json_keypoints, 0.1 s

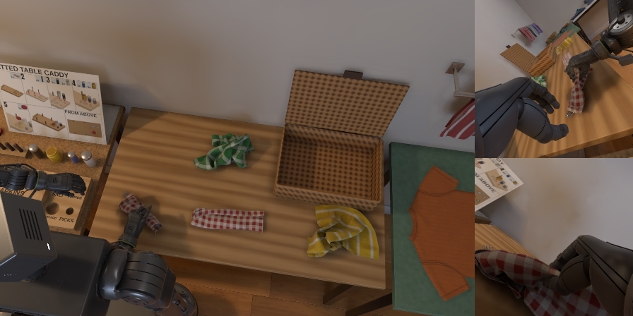R 366 -25 55, 73 -10 -68, 67 -9 74, 0, tips 12 29 104, 17 40 105, 4 39 105, -10 38 102, -23 75 92. L 365 182 152, 7 -25 -97, -25 93 -26, 27, tips 13 -20 104, 17 -59 105, 3 -59 105, -10 -59 102, -23 -61 92. Base. Camera -51 -435 1420, 45 6 -89, 15 -99 1
{"right": {"points": [278.4, -12.7, 136.4, 359.3, -24.0, 47.9, 372.7, -25.7, 62.6], "thumb": [11.8, 29.0, 104.2], "index": [16.7, 39.9, 104.7], "middle": [3.7, 39.1, 104.9], "ring": [-10.3, 38.4, 102.3], "little": [-23.3, 75.3, 91.6]}, "left": {"points": [356.2, 211.5, 268.4, 358.9, 203.6, 146.4, 370.8, 160.0, 158.5], "thumb": [13.0, -19.7, 104.3], "index": [17.5, -58.9, 105.4], "middle": [3.1, -59.3, 105.1], "ring": [-10.1, -59.1, 102.4], "little": [-23.4, -60.8, 91.9]}, "base": [0.0, 0.0, 0.000]}

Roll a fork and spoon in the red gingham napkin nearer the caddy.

{"right": {"points": [269.9, -6.4, 131.5, 349.1, -17.1, 41.4, 362.8, -19.0, 55.8], "thumb": [13.9, 42.3, 99.5], "index": [17.0, 33.0, 102.1], "middle": [4.0, 35.8, 103.1], "ring": [-10.3, 37.9, 102.2], "little": [-22.7, 75.2, 91.4]}, "left": {"points": [355.9, 211.4, 268.4, 358.7, 203.8, 146.4, 370.7, 160.0, 158.5], "thumb": [12.9, -19.1, 104.5], "index": [17.9, -59.7, 105.4], "middle": [3.1, -59.4, 105.1], "little": [-22.9, -60.2, 91.9]}, "base": [-0.1, -0.1, 0.000]}
